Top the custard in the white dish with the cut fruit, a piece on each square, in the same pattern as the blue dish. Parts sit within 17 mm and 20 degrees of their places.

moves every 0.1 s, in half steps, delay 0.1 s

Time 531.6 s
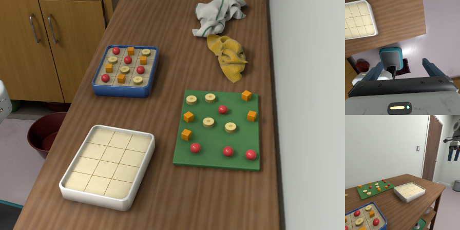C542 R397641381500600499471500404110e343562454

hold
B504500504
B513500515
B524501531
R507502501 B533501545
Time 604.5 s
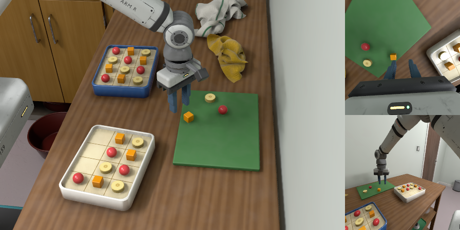C542 R502695474499600500427499432034e423588469

R516522514
R505514505
R502504501501500498500
R500498500
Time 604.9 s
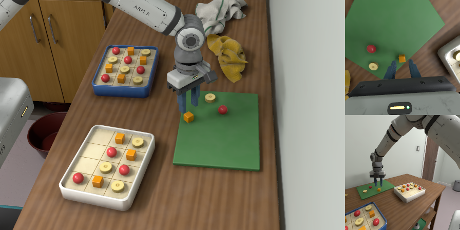C542 R507699478499600499425499434034e428593471

hold
hold
hold
R500514500
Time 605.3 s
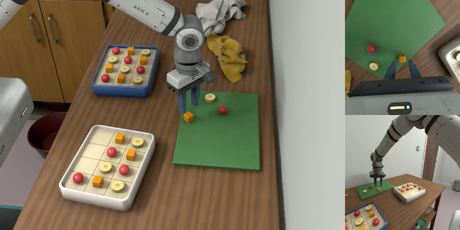C542 R507699478500600500425500434034e428592471

R498528499
R498540499
R498540499500500500497
R500532500500500500496
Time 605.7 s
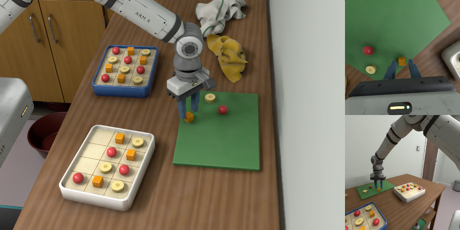C542 R507706478500600500425500434034e430594471

R500520500
hold
R500502500500500500497
hold
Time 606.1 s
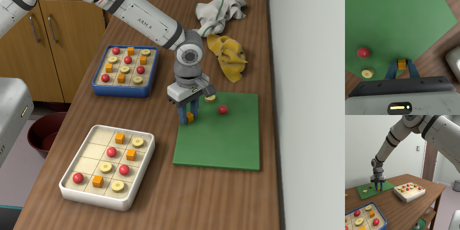C542 R507709478500600500425500434027e432597471

R500500500500500500497
hold
R498498501500500500497
hold
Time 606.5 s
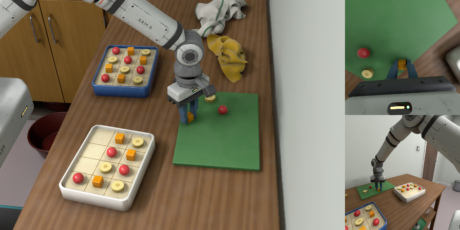C542 R507710478500600500425500434021e432597471

R500500500500500500497
R500500500
R500496500
R500480500500500500496
R498462499500498500509
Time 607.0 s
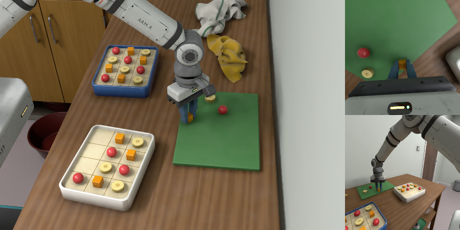C542 R507709478500600500425500434020e431597471

R487436491500494500500
R472422481500490500500
R451432464500486500500
R431454451501482502500
